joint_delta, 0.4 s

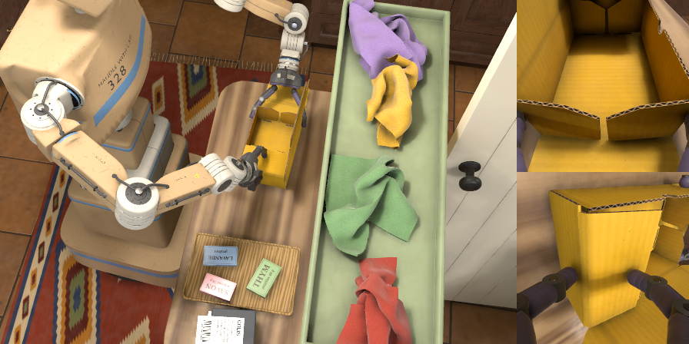R joints 86 31 -100 85 -39 7 58, 493 -89 80, 20 60 -78, -2 80 61, 46, tips 0 -32 146, 0 31 147. L joints 66 14 -64 19 -72 37 88, 496 103 39, 6 -88 -47, -100 -7 -1, 126, tips 0 79 143, 0 -76 145. Torso joints 466. Base. Camera 696 -937 1646, -12 46 -88, 97 26 1

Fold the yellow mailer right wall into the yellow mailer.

R562375437456395443566498t500501500i500500499 L499499501499497497500496t500487505i500525507 T499 B500500500
